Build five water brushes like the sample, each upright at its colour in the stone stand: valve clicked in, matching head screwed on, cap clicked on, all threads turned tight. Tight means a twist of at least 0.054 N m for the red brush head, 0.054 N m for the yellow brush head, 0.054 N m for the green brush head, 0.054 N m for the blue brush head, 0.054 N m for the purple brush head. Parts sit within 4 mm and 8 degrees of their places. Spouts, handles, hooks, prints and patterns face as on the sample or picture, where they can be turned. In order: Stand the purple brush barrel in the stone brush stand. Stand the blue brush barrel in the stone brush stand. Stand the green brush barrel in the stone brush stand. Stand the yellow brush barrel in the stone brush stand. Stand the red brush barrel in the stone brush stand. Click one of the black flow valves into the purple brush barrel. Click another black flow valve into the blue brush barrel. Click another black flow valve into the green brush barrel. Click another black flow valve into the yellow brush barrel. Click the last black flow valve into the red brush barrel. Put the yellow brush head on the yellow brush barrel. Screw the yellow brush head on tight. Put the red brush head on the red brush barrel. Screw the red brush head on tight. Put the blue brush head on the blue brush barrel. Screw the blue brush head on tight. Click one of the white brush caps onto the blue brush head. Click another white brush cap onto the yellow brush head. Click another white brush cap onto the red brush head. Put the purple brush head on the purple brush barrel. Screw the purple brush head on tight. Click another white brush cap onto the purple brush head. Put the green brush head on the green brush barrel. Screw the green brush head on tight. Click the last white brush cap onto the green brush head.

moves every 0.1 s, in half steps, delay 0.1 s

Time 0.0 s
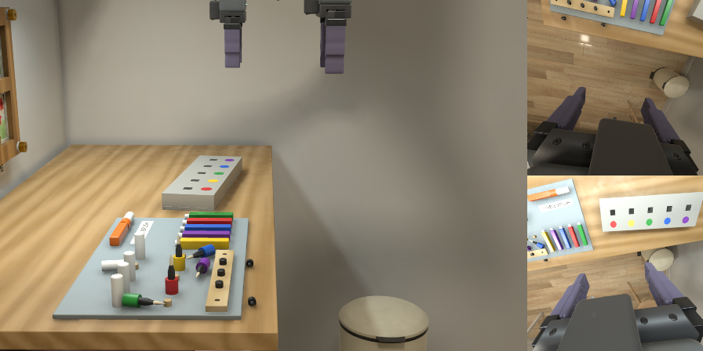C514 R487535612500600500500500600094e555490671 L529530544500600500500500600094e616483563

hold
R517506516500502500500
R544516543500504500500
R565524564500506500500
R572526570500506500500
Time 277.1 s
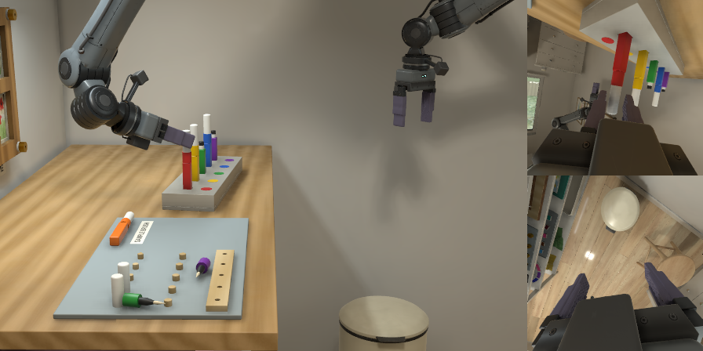C514 R593577683500600500577500564094e662475646 L462574616573540556439500580030e456478573

L498450496
L501454497498500501496
L505470484493494508500
L506486463484488517500
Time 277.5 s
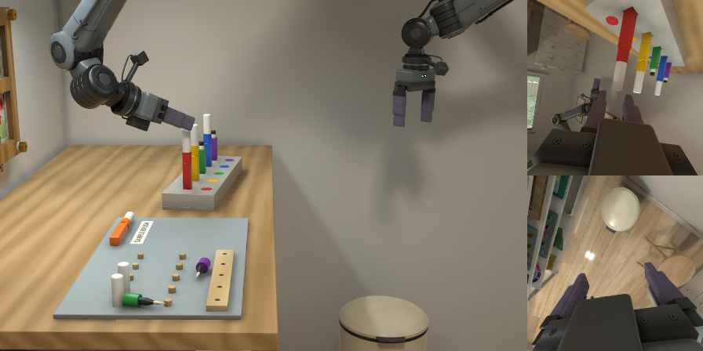C514 R593577683500600500577500564094e662475646 L463564615572542555439500579030e455473560

L503498436479486520500
L504506424477484521500
L511510425480486517500
L515512427481488512500e537470436
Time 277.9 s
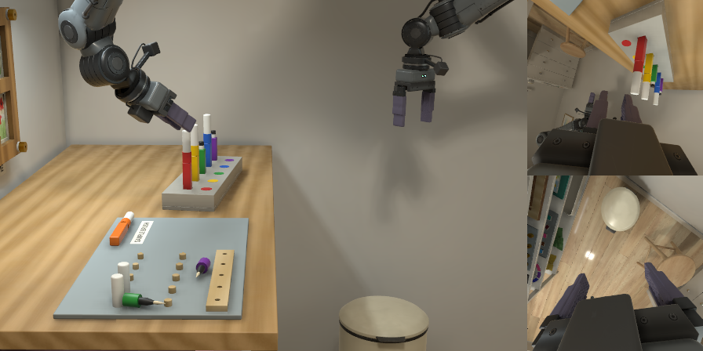C514 R593577683500600500577500564094e662475646 L464564601558561554431503572026e462464535

L511516429481488512500e550488443
L514520421481488512500e553490446
L513520415480488510500e553490450
L514522410477486512500e553484450
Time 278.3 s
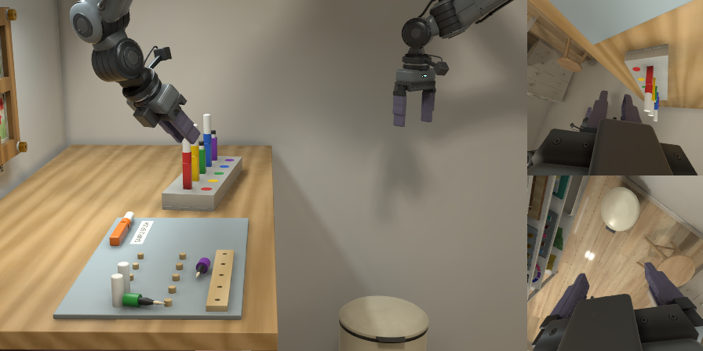C514 R593577683500600500577500564094e662475646 L467567584548573549424506565026e471459522

L516524404477486512500e555482454
L517526397476486510500e554486461
L517528397473484509500e552488466
L518530399472484507500e551494472
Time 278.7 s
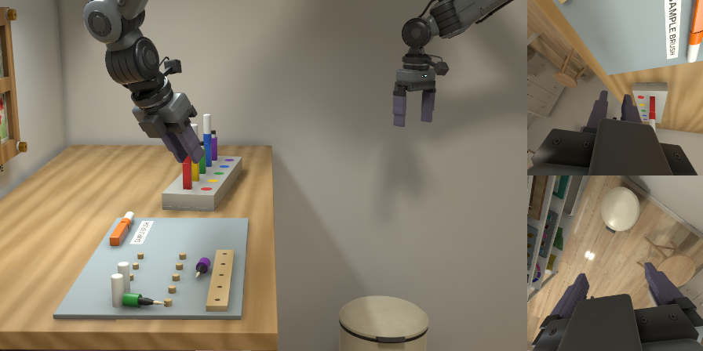C514 R593577683500600500577500564094e662475646 L470573563537584539417511554026e483456512

L518532399472484507500e549500477
L517534401472484507500e561514482
L517536401471484506500e569530489
L518540403471484504500e567540499
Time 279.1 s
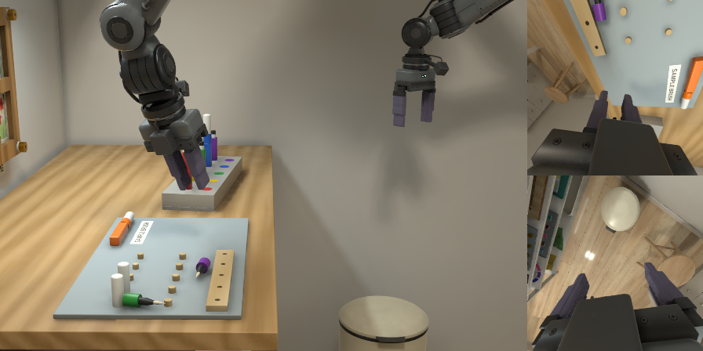C514 R593577683500600500577500564094e662475646 L474580541528593524410516541026e495456507

L517542406471482504500e564546507
L515544416471482501500e551550516
L516548426470482499500e537552524
L508544451473486500500e524548526
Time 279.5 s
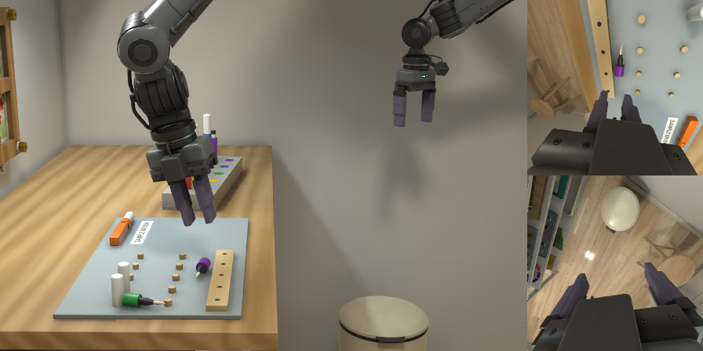C514 R593577683500600500577500564094e662475646 L477589520524597507405522524026e509466508

L504538473480488501500e518544527
L499524489489494501500e507528519
L499510498496498500500
hold
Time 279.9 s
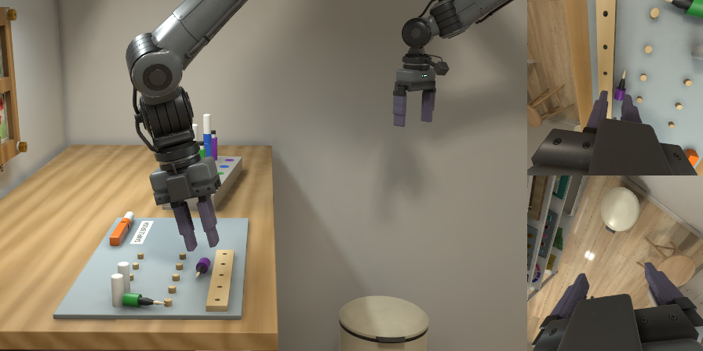C514 R593577683500600500577500564094e662475646 L479596515524597497404524514026e513474513

hold
hold
hold
L499520498500502500500e500520513
L499540498500504500500e498536528
